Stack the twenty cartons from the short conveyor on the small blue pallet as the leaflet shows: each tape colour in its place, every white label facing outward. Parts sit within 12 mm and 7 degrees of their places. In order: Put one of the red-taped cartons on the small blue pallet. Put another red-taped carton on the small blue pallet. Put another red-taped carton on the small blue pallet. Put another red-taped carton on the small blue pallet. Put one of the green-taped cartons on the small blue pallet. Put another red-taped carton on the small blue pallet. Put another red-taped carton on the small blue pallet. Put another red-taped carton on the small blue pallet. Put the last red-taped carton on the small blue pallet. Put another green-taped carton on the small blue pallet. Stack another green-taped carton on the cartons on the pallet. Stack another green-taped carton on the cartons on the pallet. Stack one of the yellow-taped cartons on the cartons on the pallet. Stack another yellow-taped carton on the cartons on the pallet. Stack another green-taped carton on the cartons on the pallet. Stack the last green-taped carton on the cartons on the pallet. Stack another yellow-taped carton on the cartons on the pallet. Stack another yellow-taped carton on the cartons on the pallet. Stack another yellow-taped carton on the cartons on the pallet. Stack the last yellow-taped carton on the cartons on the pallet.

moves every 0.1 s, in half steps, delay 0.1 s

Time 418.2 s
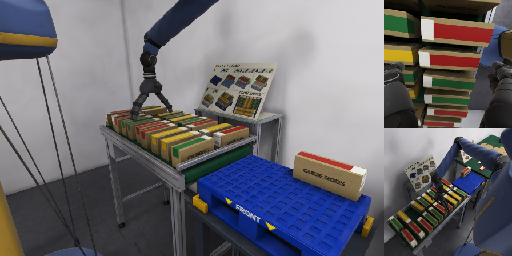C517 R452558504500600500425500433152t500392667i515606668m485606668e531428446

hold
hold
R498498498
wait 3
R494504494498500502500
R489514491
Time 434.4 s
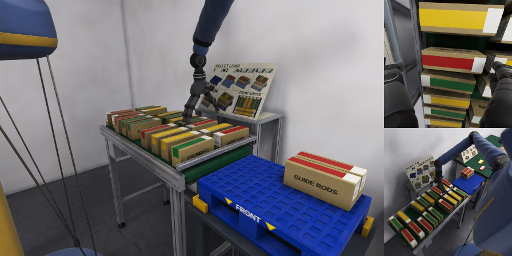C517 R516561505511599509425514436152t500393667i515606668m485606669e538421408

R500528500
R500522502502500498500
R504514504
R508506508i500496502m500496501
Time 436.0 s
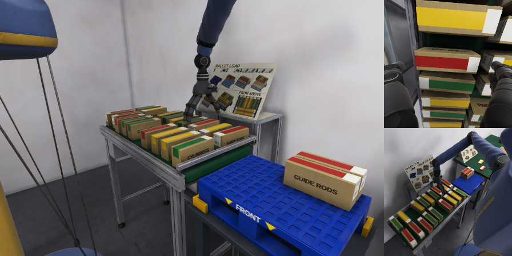C517 R516562505499600500424500435152t500393667i515605669m485606668e538420414

hold
R500502500
R500508502500502498500
R500520502
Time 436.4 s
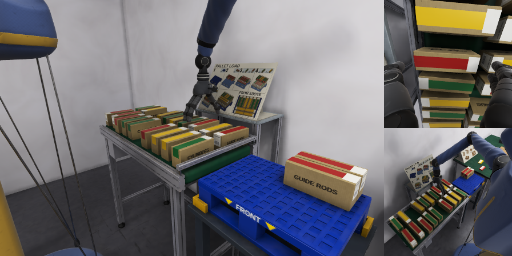C517 R516563505500600500424500436152t500393667i515606668m485606668e537421414

R500532502
R500540500
R498538498
R496528498
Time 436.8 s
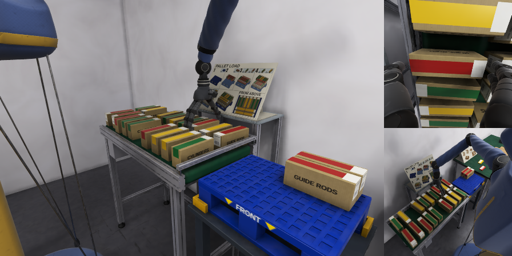C517 R516571505500600500423500436152t500393667i515606668m485606668e537424417

R498516498
R498504498
hold
hold
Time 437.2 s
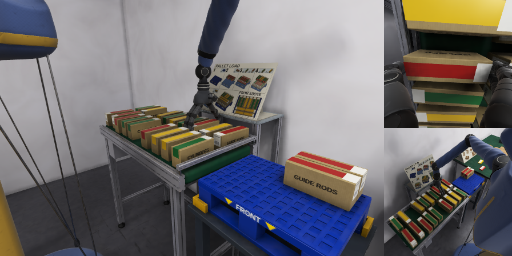C517 R516573505500600500423500436152t500393667i515606668m485606668e537426418

hold
R498498500t500507505i500491506m500491506
R498500500t500511507i500487508m500487508
Rt500511507i500487508m500487508
Rt500504503i500499500m500499500
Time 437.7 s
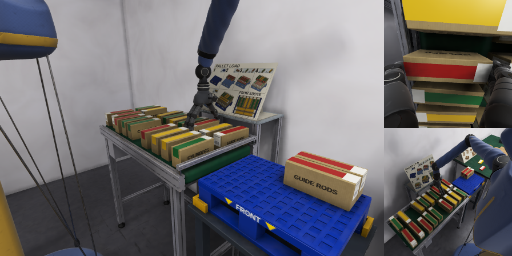C517 R516574505500600500423500436152t500398671i515600673m485600673e537426418

Rt500509504i500492503m500492503
Rt500522508i500483506m500483506
Rt500532511i500474509m500473509
hold
R496496498i500475509
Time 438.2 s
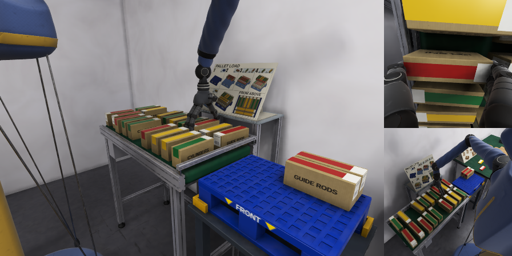C517 R516573505500600500423500436152t500401672i515597673m485597673e537426418

R498490498
R498478498t500530510
R496450500
R496420500e505468484
R498390500e507454476
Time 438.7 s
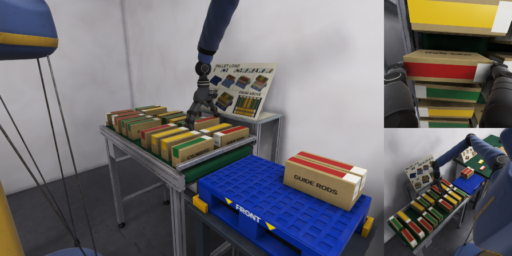C517 R516565505500600500423500436152t500401672i515597673m485597673e537422415

R502374494500504500500e506454464
R511386479500512500500e505458448
R526408458498524502500
R544442433498540502500
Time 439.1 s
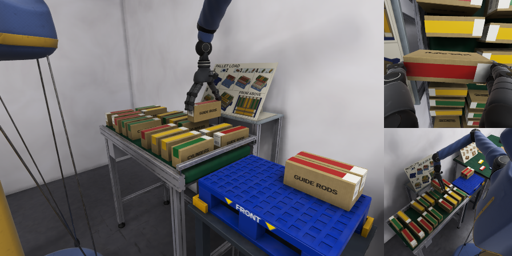C517 R519543501500600501418501443152t500401672i515597673m485597673e538413403

R561470412498552500500
R570490394498562500500
R573496389500564500500
R575498385500566500500
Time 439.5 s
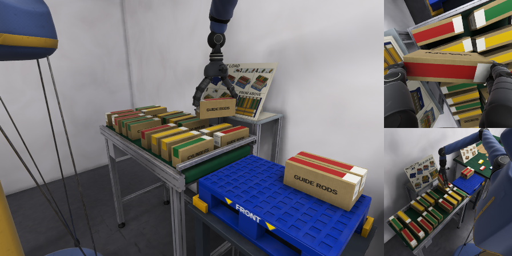C517 R534541480500600500402500482152t500401672i515597673m485597673e536411381

R575498387500566500500
R575498387500566500500
R575498387500566498500
R575500385498566498500
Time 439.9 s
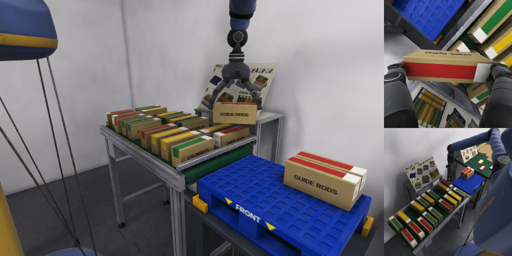C517 R551542457500600500405500531152t500401672i515597673m485597673e531409360

R573500389500564500500
R570504396500560500500
R561508408500552498500
R542514435500538498500
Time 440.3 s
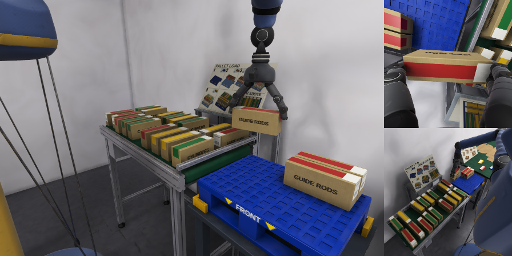C517 R566544435499600500427499568152t500401672i515597673m485597673e526407348

R526516458500524498500
R511514481498512498500
R500510494
R496502500
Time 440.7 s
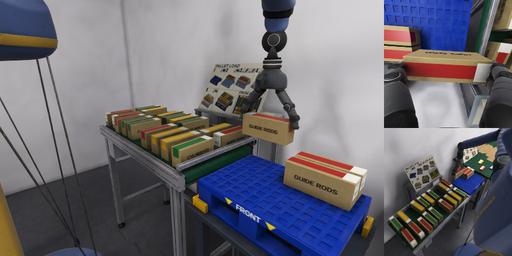C517 R570549430500600500436500577152t500401672i515597673m485597673e526407347

hold
hold
hold
R498494500502500500500
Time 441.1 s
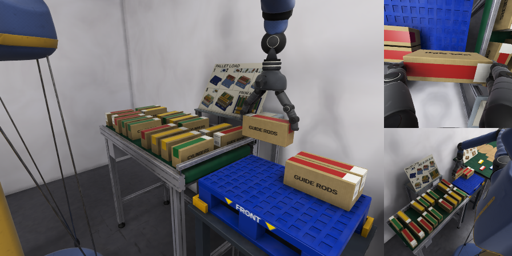C517 R570549430500600499436500577152t500401672i515597673m485597673e526407347

R498494500
hold
hold
R496500498
R496512498
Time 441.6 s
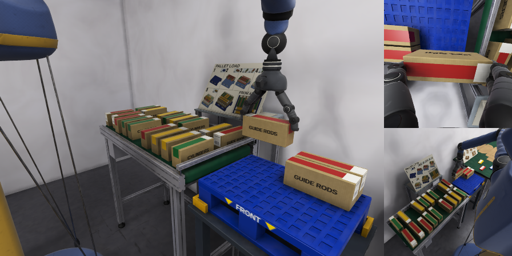C517 R570549430500600500436500577152t500401672i515597673m485597673e525407347

R496534500
R496552500
R496564500
R498562500
